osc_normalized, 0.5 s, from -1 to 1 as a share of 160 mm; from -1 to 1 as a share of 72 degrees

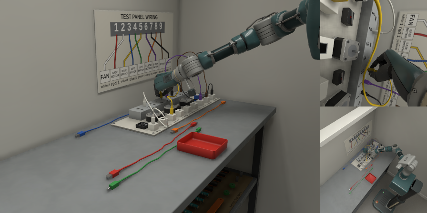R 716 -277 71, 51 -58 -64, 72 70 -6, 0, tips 15 36 124, 18 57 126, 7 45 62, -10 44 56, -22 41 51. Base. Camera 13 854 399, 51 -81 -28, -85 -53 1

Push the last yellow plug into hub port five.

[-0.008, -0.009, -0.047, 0.034, -0.040, 0.001, 1.00, 0.003, 0.013, -0.008, 0.001, -0.007, -0.010, 0.000, 0.000, 0.000, 0.000, 0.000, 0.000, 0.000, 0.000, 0.000, 0.000, 0.000, 0.000]
